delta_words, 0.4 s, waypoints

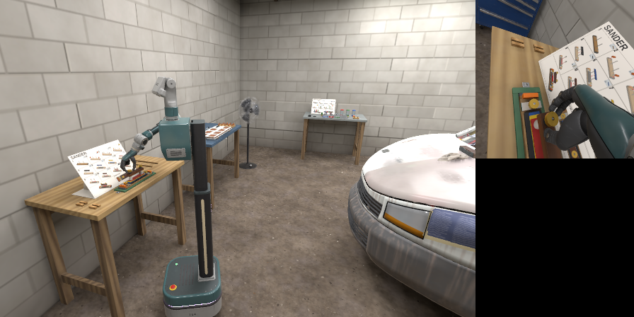R -746 656 1637, 1 100 1, -85 1 -52, 30, tips 14 24 124, 24 69 125, 6 69 125, -10 39 64, -21 39 58. Base. Camera 768, 0 33 94, 100 0 0

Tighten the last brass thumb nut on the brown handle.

R left 2 up 1 away 1 tipnear 1 ccw 31t500500500i500500500m500499500r500501502l500500501 B500500500
